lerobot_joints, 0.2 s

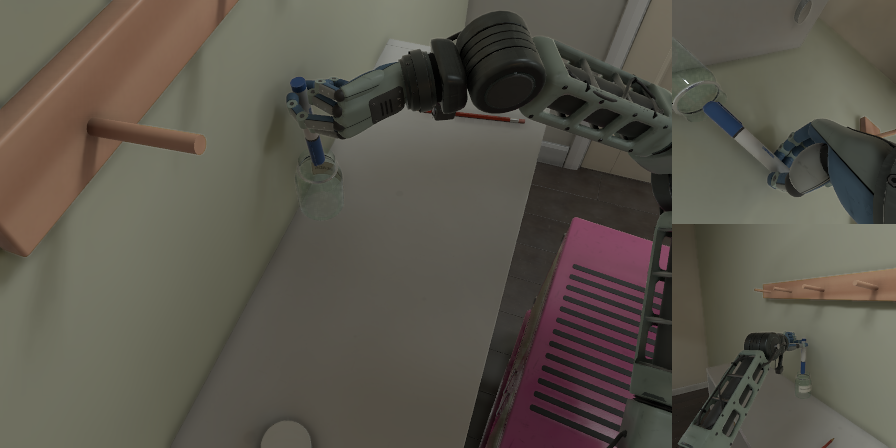R joints -6 -63 -47 100 -58 40 -85, 134 -619 205, -8 -99 -9, 99 -7 -12, 12, tips 13 26 105, 19 51 105, 5 51 105, -9 35 47, -18 35 43. Camera 560 -339 648, -51 -30 -80, -44 89 -5
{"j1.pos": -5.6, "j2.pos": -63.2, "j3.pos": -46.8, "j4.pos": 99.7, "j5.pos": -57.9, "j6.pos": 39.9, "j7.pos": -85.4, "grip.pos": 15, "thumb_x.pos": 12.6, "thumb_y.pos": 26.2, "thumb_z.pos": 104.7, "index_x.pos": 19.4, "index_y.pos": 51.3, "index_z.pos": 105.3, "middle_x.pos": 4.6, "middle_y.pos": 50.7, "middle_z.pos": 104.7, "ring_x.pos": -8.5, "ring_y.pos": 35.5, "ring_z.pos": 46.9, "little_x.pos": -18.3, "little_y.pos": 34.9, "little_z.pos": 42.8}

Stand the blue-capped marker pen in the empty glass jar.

{"j1.pos": -4.0, "j2.pos": -66.1, "j3.pos": -48.2, "j4.pos": 105.1, "j5.pos": -60.9, "j6.pos": 36.8, "j7.pos": -83.8, "grip.pos": 1, "thumb_x.pos": 13.6, "thumb_y.pos": 38.9, "thumb_z.pos": 100.8, "index_x.pos": 18.8, "index_y.pos": 46.1, "index_z.pos": 103.6, "middle_x.pos": 4.4, "middle_y.pos": 45.1, "middle_z.pos": 102.1, "ring_x.pos": -8.6, "ring_y.pos": 35.6, "ring_z.pos": 46.7, "little_x.pos": -18.0, "little_y.pos": 34.9, "little_z.pos": 42.8}
